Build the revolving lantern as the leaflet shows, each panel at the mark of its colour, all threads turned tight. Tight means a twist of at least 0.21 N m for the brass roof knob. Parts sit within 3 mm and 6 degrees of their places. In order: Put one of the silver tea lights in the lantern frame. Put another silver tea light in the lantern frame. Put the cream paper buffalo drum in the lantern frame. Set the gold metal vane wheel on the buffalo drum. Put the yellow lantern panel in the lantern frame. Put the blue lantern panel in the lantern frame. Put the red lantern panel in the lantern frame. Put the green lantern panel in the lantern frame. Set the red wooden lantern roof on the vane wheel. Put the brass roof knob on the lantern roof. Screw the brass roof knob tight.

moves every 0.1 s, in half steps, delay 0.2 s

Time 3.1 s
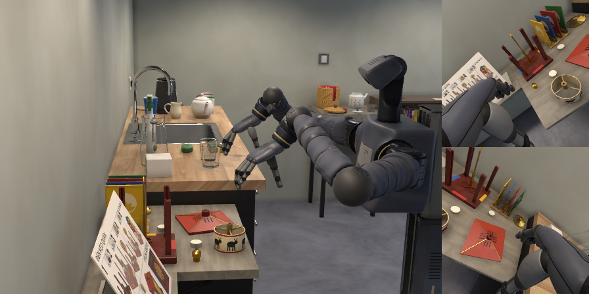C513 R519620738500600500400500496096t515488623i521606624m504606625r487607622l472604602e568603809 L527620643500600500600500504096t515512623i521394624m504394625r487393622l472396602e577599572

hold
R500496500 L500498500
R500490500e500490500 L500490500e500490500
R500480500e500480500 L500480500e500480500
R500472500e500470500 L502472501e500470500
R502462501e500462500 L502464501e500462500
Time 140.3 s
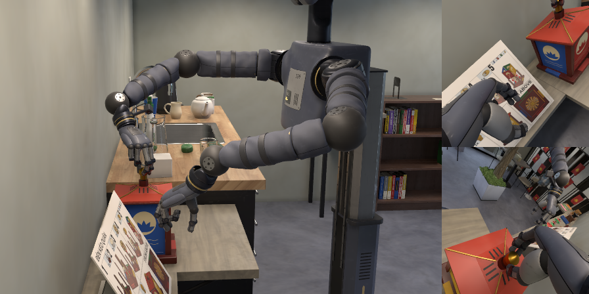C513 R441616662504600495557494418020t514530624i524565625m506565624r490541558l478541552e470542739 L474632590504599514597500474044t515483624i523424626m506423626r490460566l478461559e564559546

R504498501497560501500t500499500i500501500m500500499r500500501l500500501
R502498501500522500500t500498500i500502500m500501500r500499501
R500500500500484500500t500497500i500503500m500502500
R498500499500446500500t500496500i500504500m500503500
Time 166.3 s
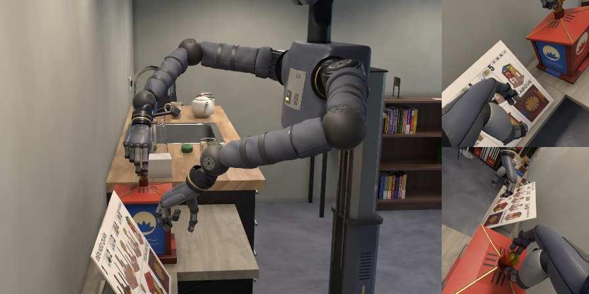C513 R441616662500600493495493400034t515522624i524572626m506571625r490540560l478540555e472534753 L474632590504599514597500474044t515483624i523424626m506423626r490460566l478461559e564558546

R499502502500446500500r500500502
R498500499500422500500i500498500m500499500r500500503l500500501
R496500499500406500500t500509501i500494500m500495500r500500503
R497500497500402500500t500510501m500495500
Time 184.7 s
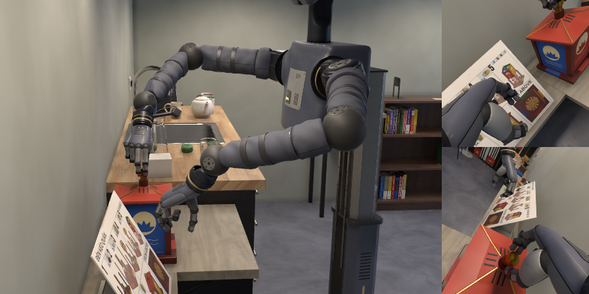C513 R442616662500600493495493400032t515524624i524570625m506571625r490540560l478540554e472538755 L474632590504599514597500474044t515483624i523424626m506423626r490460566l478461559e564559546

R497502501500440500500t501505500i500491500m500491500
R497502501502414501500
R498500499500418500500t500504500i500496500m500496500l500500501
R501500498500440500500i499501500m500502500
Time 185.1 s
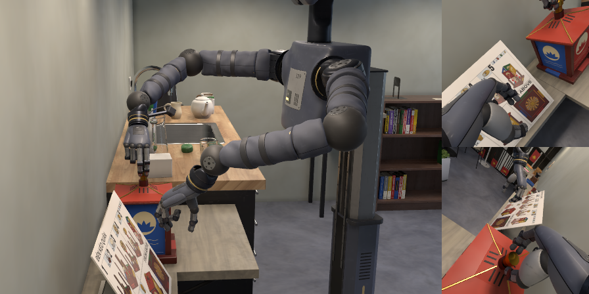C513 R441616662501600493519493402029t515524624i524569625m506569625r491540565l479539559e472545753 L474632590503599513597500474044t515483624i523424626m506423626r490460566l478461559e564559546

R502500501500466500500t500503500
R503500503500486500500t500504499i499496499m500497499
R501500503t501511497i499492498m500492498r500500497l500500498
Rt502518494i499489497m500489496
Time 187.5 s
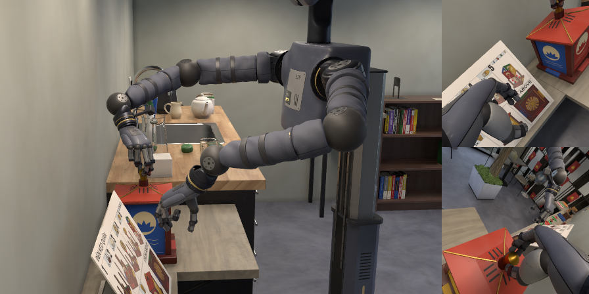C513 R441616662504600494559493420020t515529624i523564625m506564625r490541558l479540553e470551741 L474632590504599514597500474044t515483624i523424626m506423626r490460566l478461559e564559546

R502500501500584500500t501511497i499494498m500495498
R502500501498568499500t500502500i500499500m500499500r500500501l500500501
R502500501498544499500t501499500i500501500m500501500r501499501l500499501
R500500500500520500500t501497500i500502500m500502500
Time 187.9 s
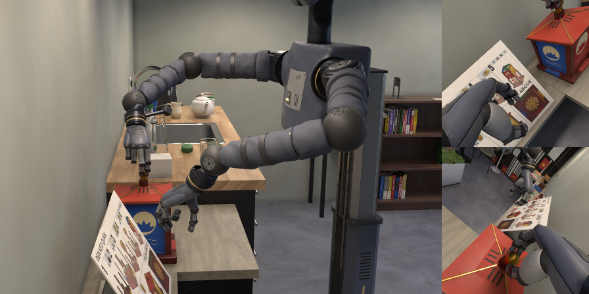C513 R441616662501600494515494401021t514529624i524564625m506565625r490542556l478541551e472544753 L474632590503599514597500474044t515483624i523424626m506423626r490460566l478461559e564559546

Rt501497500i500504500m500503500
Rt501495500i500506500m500505500r500500501l501500501
Rr500498503l501499504
Rr499499506
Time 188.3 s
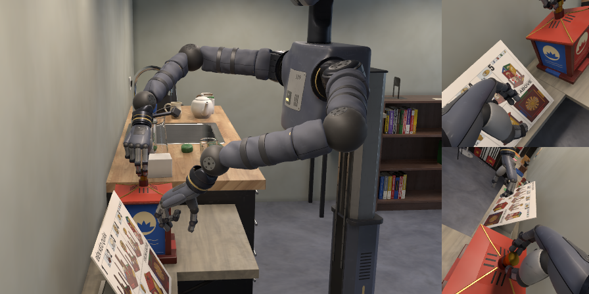C513 R441616662500600493495493400026t514526624i524567625m506568625r491541557l478540552e472539755 L474632590504599514597500474044t515483624i523424626m506423626r490460566l478461559e564559546

R502500501500494500500
R500500500500482500500t500499500m500501500l500500502
R498500499500462500500t500505500i500495500m500495500r500500504l500500503
R496500499500432500500r500500503
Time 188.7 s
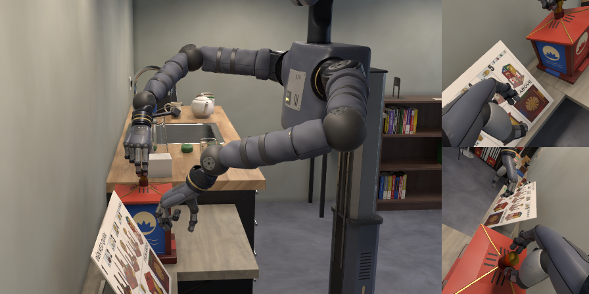C513 R442616662500600493497493400035t515522624i524572626m506572625r490540563l479539556e472540755 L474632590503599514597500474044t515483624i523424626m506423626r490460566l478461559e564559546

R498502499500418500500i500494500m500494500
R498500499498432499500t500504500i500494500m500494500
R501500498500458500500t500503500i500498500m500499500
R502500501500480500500t500499500i500498499m500499499
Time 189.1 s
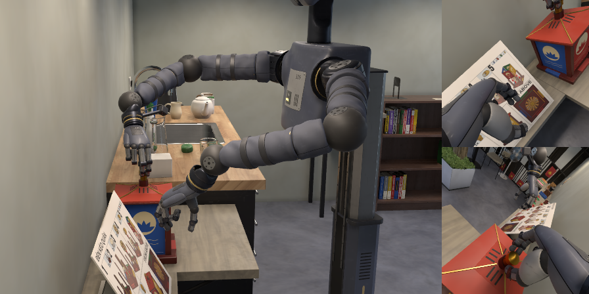C513 R441616662503600494539493408025t515527624i524567626m506567626r490540566l479539559e471549748 L474632590503599513597500474044t515483624i523424626m506423626r490460566l478461559e564559546

Rt500508498i499495498m500496498r500500499l500500499
R501500503500500500500t501516496i499492498m500492497r500500497l500500497
R499500502502506501500t502520494i499491498m500490497l501500497
R499500502502518501500m499490496r500500497
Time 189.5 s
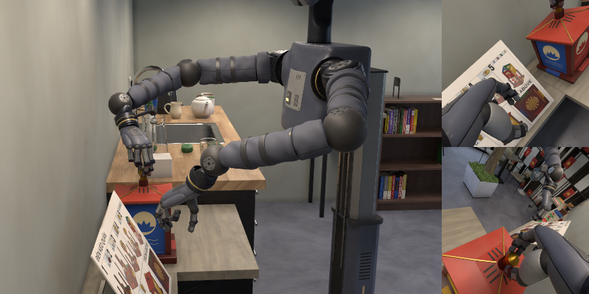C513 R441616662504600494556492418023t515527624i524565625m506565625r490540566l478539559e470551742 L474632590503599514597500474044t515483624i523424626m506423626r490460566l478461559e564559546

R501500503500538500500t502519494i498490497m499489496r500500497l501501498e506480543
R501500503500568500500l501501498
R501500503500584500500t501512497i499494499m500493498l500500499
R501500503499568502500t500503500i500499500m500498500r500500501l500499501
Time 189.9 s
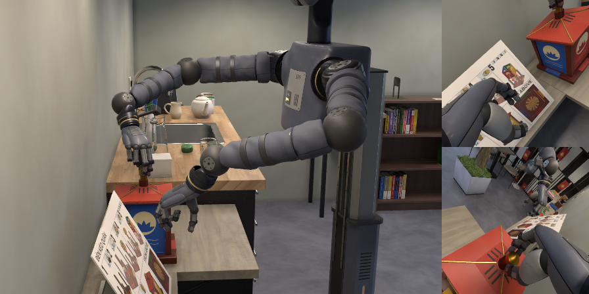C513 R441616662503600494544493410020t515529624i524564625m506564625r490540562l479540556e471549747 L474632590504599514597500474044t515483624i523424626m506423626r490460566l478461559e564559546

R502500501499542502500t501499500i500501500m500501500
R500500500500520500500t501497500i500502500m500502500
Rt501497499i500504499m500503499r500500501
Rt501495500i500507500m500505500l500500501
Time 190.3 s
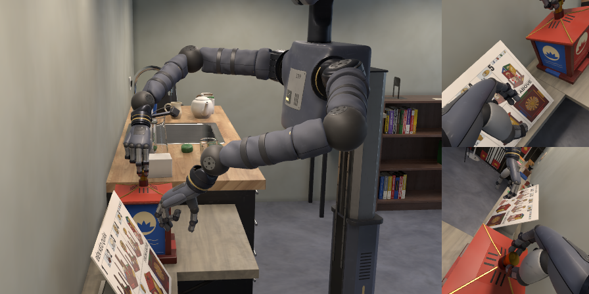C513 R442616662499600493498493400023t514528624i524565626m506566626r490540562l479539556e472540755 L474632590503599514597500474044t515483624i523424626m506423626r490460566l478461559e564559546

Rt500496500m500505500r500500502l500500502
hold
R502500501500492500500r500500502l500500502
R500500500500476500500r500500502
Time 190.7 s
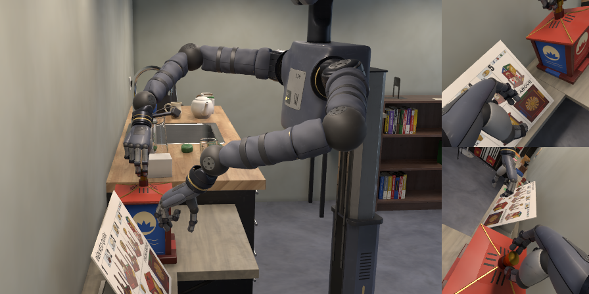C513 R441616662500600493495493400033t515523624i524571625m506571626r490540563l479539557e472539755 L474632590504599514597500474044t515483624i523424626m506423626r490460566l478461559e564559546

R498500499500448500500t500505501i499494500m500494500l500500502
R496500499500416500500t500504501
R498502499500412500500t500505500i500494500m500494500
R499500497498432499500t500506500i500494500m500499500
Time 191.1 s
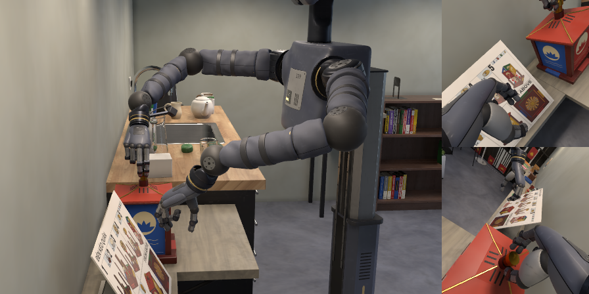C513 R442616662501600493515493401033t515523624i524571626m506571626r490540566l478539559e472544754 L474632590503599513597500474044t515483624i523424626m506423626r490460566l478461559e564559546

R501500498500460500500t500505499i500497499m500498499l501500499
R502498501500484500500t501511497i499495498m500495498r500501498l501500498
Rt501519494i499492497m500492497r500500497l501500497
Rt501519494m500492497r500500497
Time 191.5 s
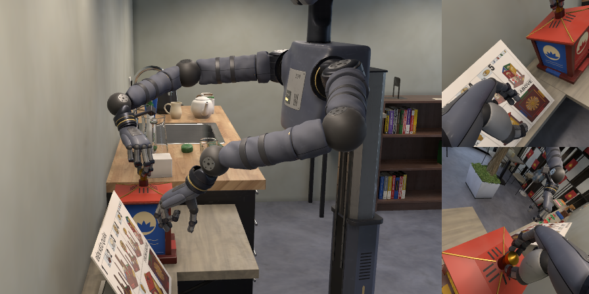C513 R441616662504600494560493420023t516527625i524566626m506566626r490540566l479539560e470551741 L474632590504599514597500474044t515483624i523424626m506423626r490460566l478461559e564559546

R502498501502508501500t501520493i499490497m500490496r500500497l501500497
R502498501502524501500t500513496i499492498m500493497r500500497
R504498501500550500500r500500497l500500498
R503498503500578500500t502514496i498494498m499493498r500500497l500500498
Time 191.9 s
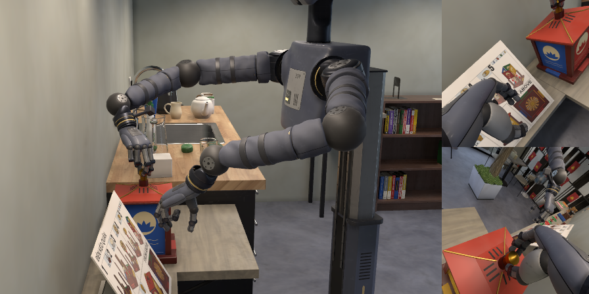C513 R441616662504600494560493420020t515529624i524565625m506565625r490540562l479539556e470551741 L473632590504599514597500474044t515483624i523424626m506423626r490460566l478461559e564559546

R501498503500586500500t502509498i499497499m500496499r500500499l500500499
R501498503498568499500t502502500i500499500m500499500r500500501l500500501
R502498501498544499500t501499500i500501500m500501500
R500498500500520500500t501497500i500502500m500502499
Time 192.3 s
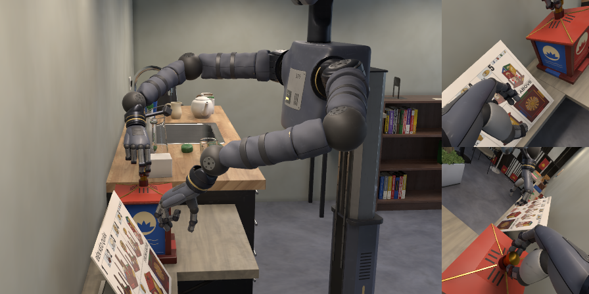C513 R441616662501600494515494401021t513529624i524565625m506565625r491540559l479539554e472545753 L474632590504599514597500474044t515483624i523424626m506423626r490460566l478461559e564559546

Rt502496500i500504500m500503499
Rt501495500i500506500m500505500r500500501l501500501
R502500501499500502500r500500502l500500502
R502500501l500500503
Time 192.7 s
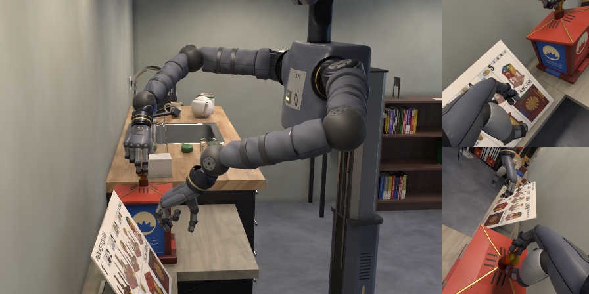C513 R442616662500600493495493400027t514526624i524567625m506568625r491540561l479539555e472540756 L474632590504599514597500474044t515483624i523424626m506423626r490460566l478461559e564559546

R500500500500500500500t501499500r500500502l500500502
Rt501499500r500500502l500500502
hold
R500500500500494500500i499500500r499500502l500500501
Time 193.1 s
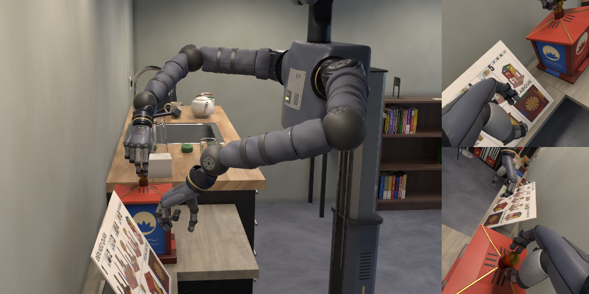C513 R442616662499600493495493400035t514522624i524572625m506572625r491540563l479539558e472540756 L474632590503599514597500474044t515483624i523424626m506423626r490460566l478461559e564559546

R499500502500478500500
R499500502500456500500r500501501
R498502499502428501500
R497502497502408501500
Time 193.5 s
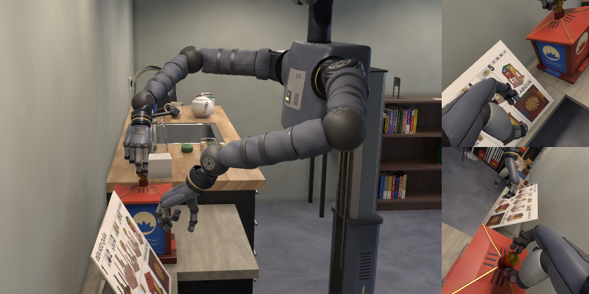C513 R442616662500600493502493400035t515521624i524572625m506572625r490540565l479539559e472542755 L474632590503599514597500474044t515483624i523424626m506423626r490460566l478461559e564559546

R497500497500402500500
R499500496500410500500t500507500i500494500m500494500
R501498496500430500500t500512500i500489500m500488500
R502498501500456500500t500511500i500489500m500488500
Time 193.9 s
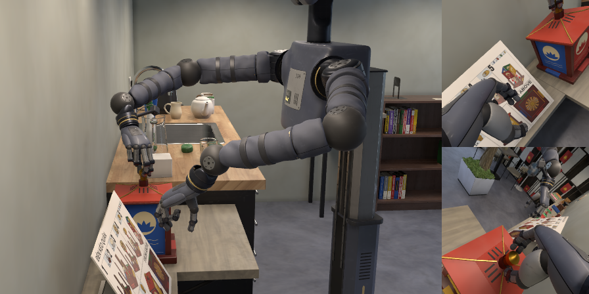C513 R441616662504600494559493420035t515521624i523572625m506572625r491540566l479539559e470552741 L474632590504599513597500474044t515483624i523424626m506423626r490460566l478461559e564559546

R501498503502480501500t500503500i500496500m500498500
R501500503502494501500t501515495i499495498m500497497r499500499l500500499
Rt503528488i498489495m499491494r500500497l501500497
Rt503531487i498487495m499488494r500500497
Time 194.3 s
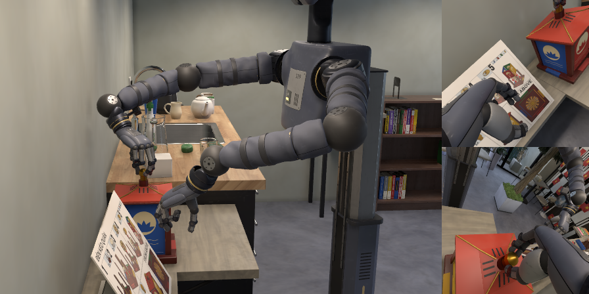C513 R441616662506600495584493445022t515527625i524564626m506563626r491540566l479539559e470553727 L474632590503599514597500474044t515483624i523424626m506423626r490460566l478461559e564559546

Rt504531486i498485494m499486493r500500497
R502498501500508500500t504530487r500500497l500500498
R502500501500528500500m500487494l500500498
R502500501500552500500r500500497l500501498
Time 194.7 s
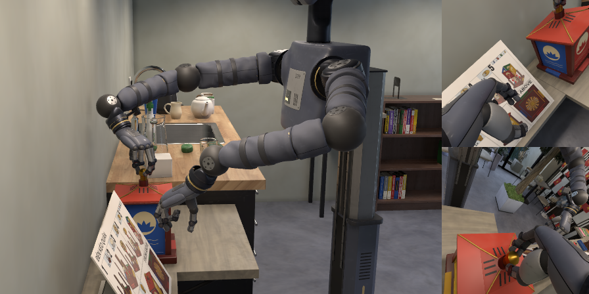C513 R441616662506600496584493446019t515530624i524565625m505564624r490540562l479539556e470554727 L473632590504599514597500474044t515483624i523424626m506423626r490460566l478461559e564559546

R503502503500568500500e501482592
R503502503500576500500r500501497l500501498
R504502501500580500500
R502502501500578500500
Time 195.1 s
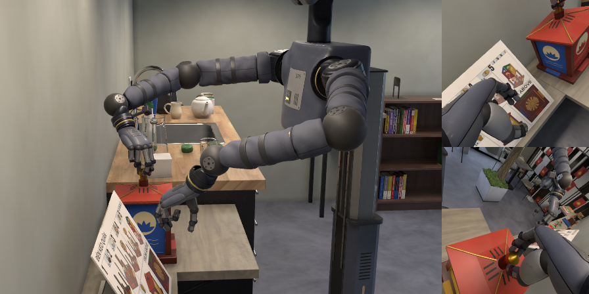C513 R441617662504600495561493421019t513530623i524564625m506564624r490540559l479540554e470552740 L474632590504599514597500474044t515483624i523424626m506423626r490460566l478461559e564559546

R502502501498568499500t509530488m500486494r499501499l500501498
R500502500498558499500
R498502499500546500500t513529488m500484494r499501499
R498502499500534500500
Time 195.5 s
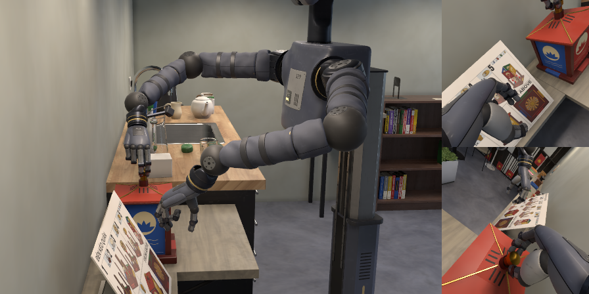C513 R442617662501600493512493401018t508531623i524563624m506565624r490541557l478541552e472544754 L474632590503599514597500474044t515483624i523424626m506423626r490460566l478461559e564559546

R498502499500524500500t516529488m499484493r500501499
R500502500500516500500
Rt518530488
hold
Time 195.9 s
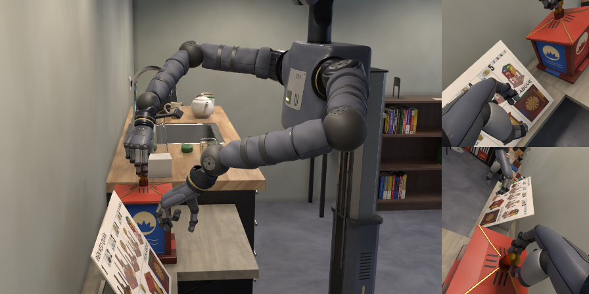C513 R442617662499600493485493401018t507531623i525563624m507565625r490542556l478542551e472536755 L474632590503599514597500474044t515483624i523424626m506423626r490460566l478461559e564559546

R499500502500502500500t519530487
hold
hold
R500500500t512519494i497491497m499490496
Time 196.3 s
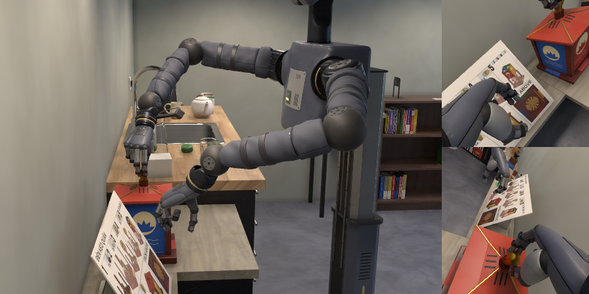C513 R442617662499600493483493402018t508531623i525563624m507565625r490543556l478542551e473534754 L474632590504599514597500474044t515483624i523424626m506423626r490460566l478461559e564559546

Rt502503500i499498500m500498500
Rt500499500i500501500m500501500
Rt500498500i500502500m500502500
Rt501497500i500503500m500503500
Rt502493500i500506500m500506500r500499501l500499501
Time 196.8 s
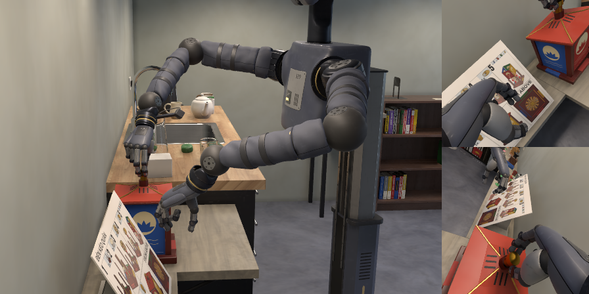C513 R442617662499600493482493402022t507529623i525565625m507567625r490543556l478542551e472534754 L474632590503599514597500474044t515483624i523424626m506423626r490460566l478461559e564559546

Rt505493501i500507501r500497503
R500500500t505495501i499504501m500502500r500498506l500499504
Rt504498501
Rt503500500r500500503l501499506
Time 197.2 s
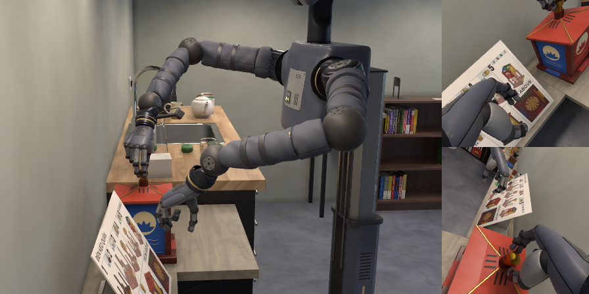C513 R442617662499600493482493402035t511522624i525572625m507573625r490540558l478541552e473533754 L474632590504599514597500474044t515483624i523424626m506423626r490460566l478461559e564559546

Rt502500500r500500502
Rr500500502l501499504
Rr500500502
Rr500500502
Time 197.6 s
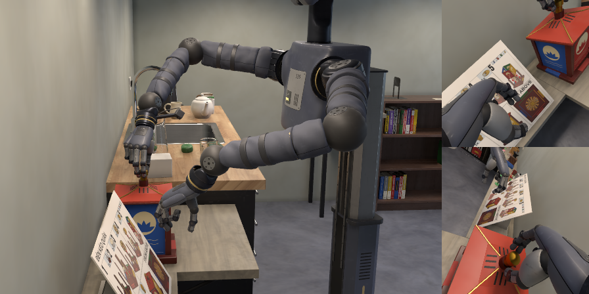C513 R442617662499600493482493402035t515521624i524572626m507572625r490540563l479539558e472534754 L474632590504599514597500474044t515483624i523424626m506423626r490460566l478461559e564559546

Rr500500502
R500500500500494500500
R500500500500478500500m499500500
R498498499500456500500i500501500
R497500501500434500500
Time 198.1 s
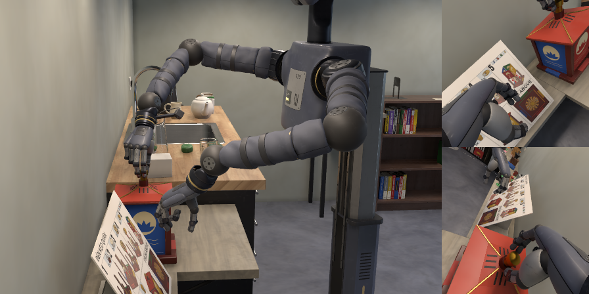C513 R442617662499600493486493401035t515521624i524572626m507572625r490540566l479539560e472534754 L474632590503599514597500474044t515483624i523424626m506423626r490460566l478461559e564559546

R497500501500418500500
R498498499500406500500
R499498496500404500500t500503500i500495500m500496500
R501498496500422500500t500511500i500487500m500489500
